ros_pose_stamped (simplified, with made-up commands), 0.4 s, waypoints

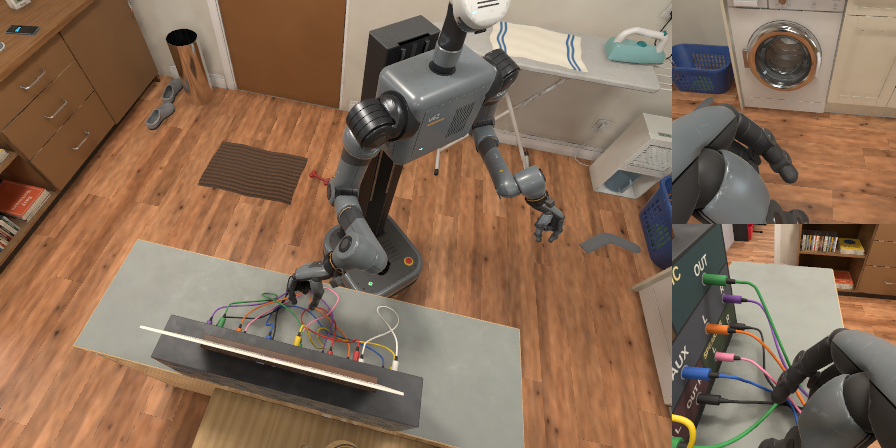R 295 -548 155, 37 -37 -85, -84 -53 -13, 17, tips 17 23 124, 26 70 125, 6 44 75, -13 40 67. L 482 239 87, 48 -30 -83, -35 -93 14, 12, tips 17 -27 123, 25 -66 125, 6 -44 75, -13 -40 67. Base. Camera 594 -684 1076, -43 31 -85, 52 85 5
right_pose: {position: {x: 0.2947, y: -0.5484, z: 0.1548}, orientation: {x: 0.835, y: -0.478, z: 0.263, w: 0.071}}
right_gripper: {position: 0.0175}
right_thumb: {thumb_x: 0.0166, thumb_y: 0.0228, thumb_z: 0.1235}
right_index: {index_x: 0.0256, index_y: 0.0697, index_z: 0.1247}
right_middle: {middle_x: 0.0056, middle_y: 0.0438, middle_z: 0.0750}
right_ring: {ring_x: -0.0131, ring_y: 0.0402, ring_z: 0.0668}
left_pose: {position: {x: 0.4824, y: 0.2389, z: 0.0865}, orientation: {x: 0.944, y: -0.150, z: 0.271, w: 0.118}}
left_gripper: {position: 0.0118}
left_thumb: {thumb_x: 0.0172, thumb_y: -0.0266, thumb_z: 0.1232}
left_index: {index_x: 0.0253, index_y: -0.0661, index_z: 0.1246}
left_middle: {middle_x: 0.0056, middle_y: -0.0438, middle_z: 0.0746}
left_ring: {ring_x: -0.0131, ring_y: -0.0402, ring_z: 0.0668}
base: {forward: 0.0000, left: 0.0000, turn_left: 0.000}

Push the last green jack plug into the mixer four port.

right_pose: {position: {x: 0.2231, y: -0.5581, z: 0.1877}, orientation: {x: 0.895, y: -0.368, z: 0.251, w: 0.035}}
right_gripper: {position: 0.0362}
right_thumb: {thumb_x: 0.0165, thumb_y: 0.0084, thumb_z: 0.1237}
right_index: {index_x: 0.0267, index_y: 0.0844, index_z: 0.1247}
right_middle: {middle_x: 0.0056, middle_y: 0.0439, middle_z: 0.0751}
right_ring: {ring_x: -0.0135, ring_y: 0.0405, ring_z: 0.0661}
left_pose: {position: {x: 0.4822, y: 0.2389, z: 0.0869}, orientation: {x: 0.943, y: -0.150, z: 0.271, w: 0.118}}
left_thumb: {thumb_x: 0.0167, thumb_y: -0.0260, thumb_z: 0.1231}
left_index: {index_x: 0.0253, index_y: -0.0660, index_z: 0.1246}
left_middle: {middle_x: 0.0056, middle_y: -0.0437, middle_z: 0.0739}
left_ring: {ring_x: -0.0133, ring_y: -0.0398, ring_z: 0.0666}
